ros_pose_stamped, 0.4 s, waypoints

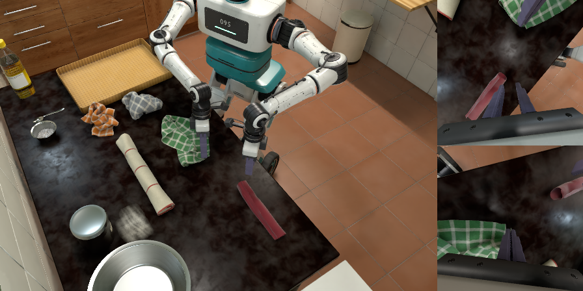R 523 160 798, 21 18 -96, 75 60 28, 2. L 516 358 858, 0 0 -100, -93 -36 0, 32. Base. Camera 1216 708 1897, -53 -37 -77, -57 82 0
right_pose: {position: {x: 0.5228, y: 0.1597, z: 0.7977}, orientation: {x: 0.430, y: 0.892, z: 0.127, w: 0.059}}
right_gripper: {position: 0.0019}
left_pose: {position: {x: 0.5163, y: 0.3583, z: 0.8583}, orientation: {x: 0.826, y: -0.564, z: 0.001, w: 0.001}}
left_gripper: {position: 0.0320}
base: {forward: 0.0000, left: 0.0000, turn_left: 0.000}

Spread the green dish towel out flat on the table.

right_pose: {position: {x: 0.5276, y: 0.1509, z: 0.8186}, orientation: {x: 0.431, y: 0.892, z: 0.127, w: 0.058}}
right_gripper: {position: 0.0000}
left_pose: {position: {x: 0.5170, y: 0.3502, z: 0.8563}, orientation: {x: 0.838, y: -0.546, z: -0.003, w: -0.001}}
base: {forward: 0.0000, left: -0.0001, turn_left: 0.000}
